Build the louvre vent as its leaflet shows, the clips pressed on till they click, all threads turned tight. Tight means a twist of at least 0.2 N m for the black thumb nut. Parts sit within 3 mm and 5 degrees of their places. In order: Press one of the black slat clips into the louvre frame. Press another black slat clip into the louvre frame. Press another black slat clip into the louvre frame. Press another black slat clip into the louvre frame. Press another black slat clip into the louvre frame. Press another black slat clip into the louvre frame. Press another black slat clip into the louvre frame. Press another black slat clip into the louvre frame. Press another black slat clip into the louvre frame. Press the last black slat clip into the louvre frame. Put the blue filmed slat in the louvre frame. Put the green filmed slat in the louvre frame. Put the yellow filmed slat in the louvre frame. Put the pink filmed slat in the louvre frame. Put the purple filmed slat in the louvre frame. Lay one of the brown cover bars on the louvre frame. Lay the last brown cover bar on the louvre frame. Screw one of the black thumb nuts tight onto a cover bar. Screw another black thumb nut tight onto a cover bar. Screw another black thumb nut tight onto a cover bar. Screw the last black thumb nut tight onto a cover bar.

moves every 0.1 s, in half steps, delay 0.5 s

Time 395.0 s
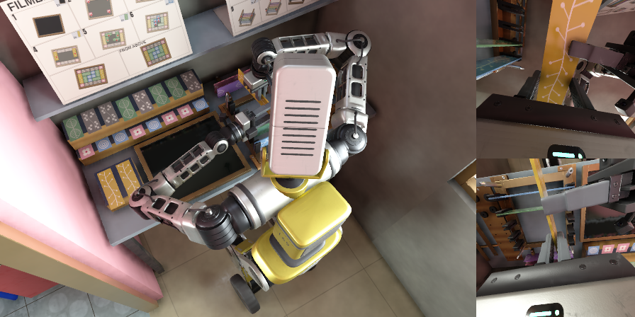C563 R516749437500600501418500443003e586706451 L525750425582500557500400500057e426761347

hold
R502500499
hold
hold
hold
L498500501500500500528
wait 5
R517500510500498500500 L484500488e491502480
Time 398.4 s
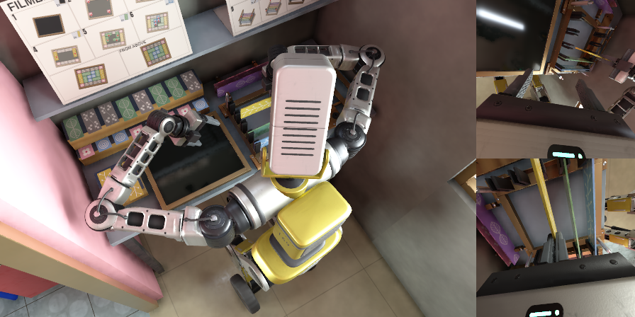C563 R529769449500600500545500411003e601719449 L471752403550581530568441545085e409726326

L471498489489500516500e502484505
Le502492504
hold
L500500500
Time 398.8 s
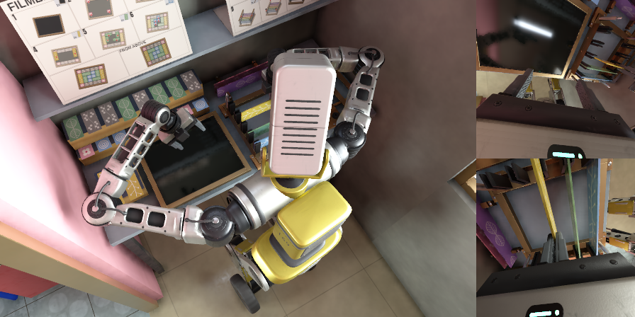C563 R529772449500600500547500412003e601721449 L458752399530594517578466553085e410720327

R500500500
R500502500
R500512500
R498524501
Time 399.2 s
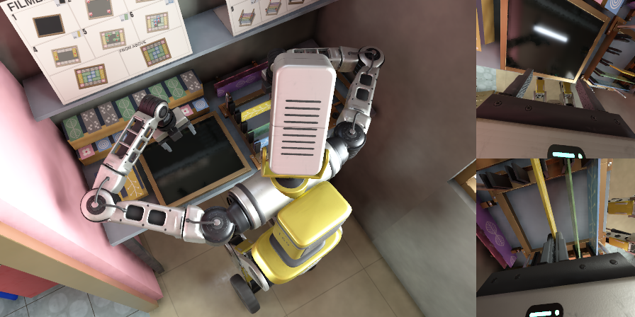C563 R529772449500600500547500412003e601721449 L451752396519598510581479555085e410716328

R500530500
R500532500
R500538500
R500542500
R500540500499498503500
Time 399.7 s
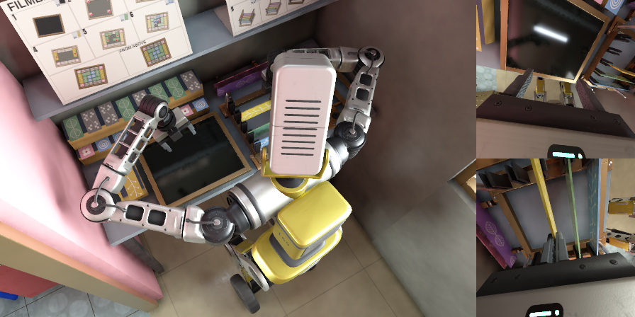C563 R529773449500600500547500412003e601721449 L451752396519598510581479555085e410716328

R500534500
R500528500500500500500
R500520500
R500510500
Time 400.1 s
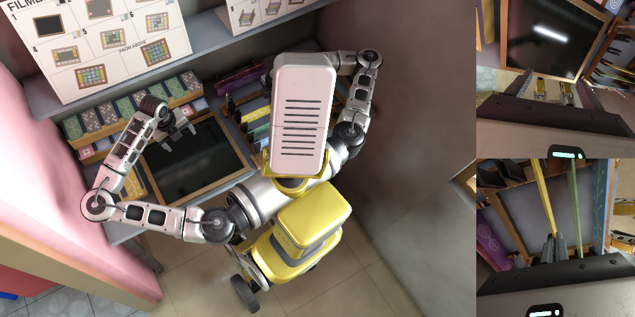C563 R529780449500600500547500412003e601724449 L451752396519598510581479555085e410716328

hold
hold
R500504500500500500516
hold
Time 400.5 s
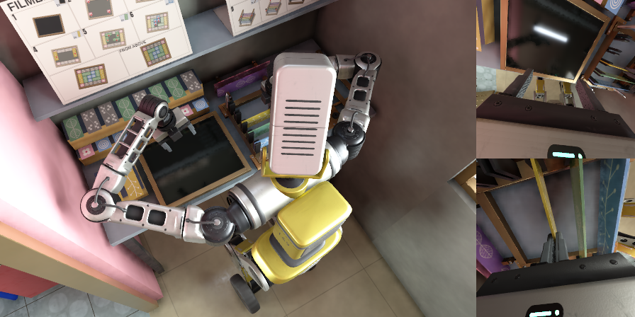C563 R529788449500600500547500412003e601727449 L451752396519598510581479555085e410716328

hold
L500500500
hold
hold
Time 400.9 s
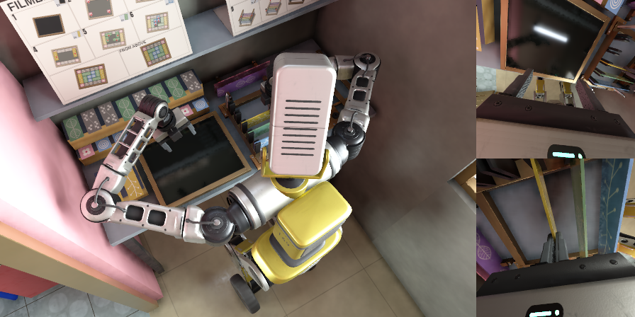C563 R529789449500600500547500412003e601727449 L451752396519598510581479555085e410716328

hold
Re504516498
Re503534497
Re500540496
Re500534496
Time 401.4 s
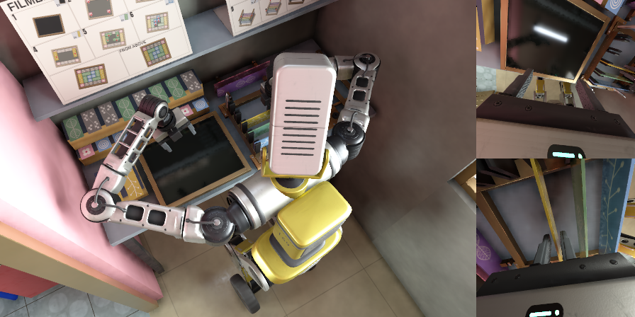C563 R529789449500600500547500412019e601727449 L451752396519598510581479555085e410716328

Re502534495
Re498534495
hold
hold
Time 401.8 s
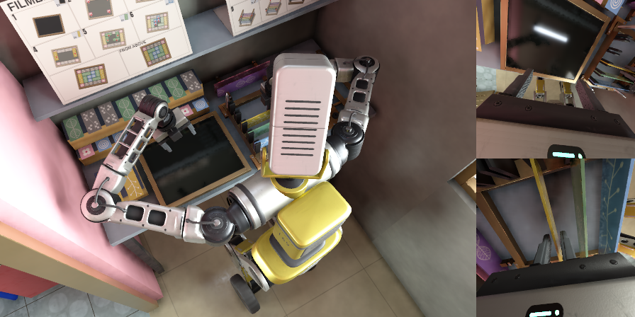C563 R529789449500600500547500412019e601731449 L451752396519598510581479555085e410716328

R500496500
R500480500
R500456500
R497426503
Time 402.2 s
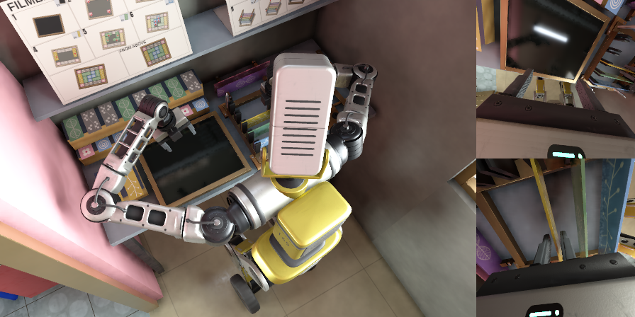C563 R529789449500600500548500412019e601738448 L451752396519598510581479555085e410716328

R490414511
R471448534
R453496558500500500500
R445536570
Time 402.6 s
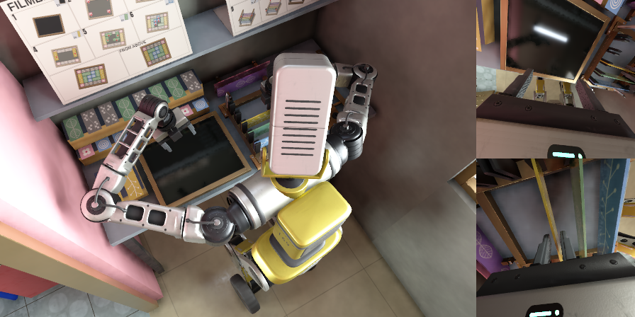C563 R529786449500600500548500412019e601738448 L451752396519598510581479555085e410716328

R443556573503500501500
R440556577
R435544581
R431530587
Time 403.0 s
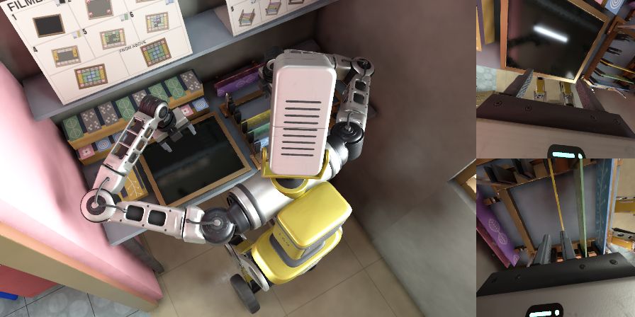C563 R526773453499600500547500412019e597734450 L451752396519598510581479555085e410716328

R431522587504500500500
R433514582
R438506578
R451502563
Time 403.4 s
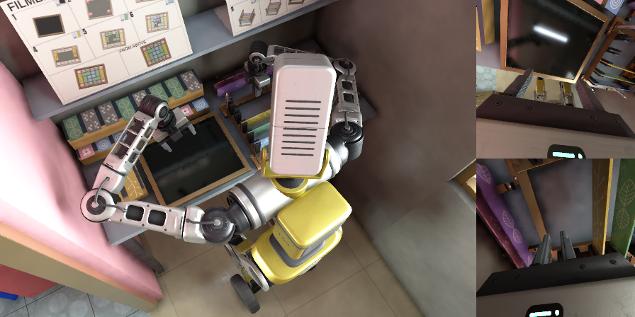C563 R514782468499600500547500412019e584737452 L451752396518598510581479555085e410716328

R465500546
R481500526
R493502510503500501500
hold
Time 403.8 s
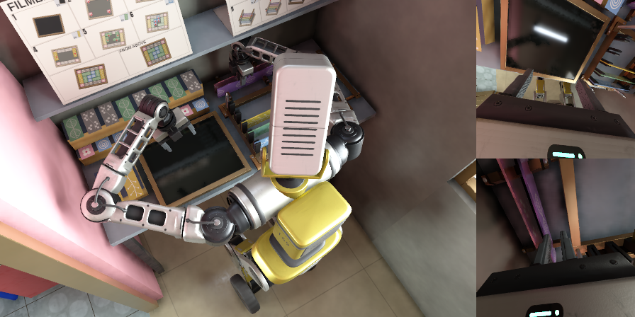C563 R498787488500600501547501412019e564737452 L451752396518598510581479555085e410716328

R501500502
R501500502
R510508507
R521518513503500501500
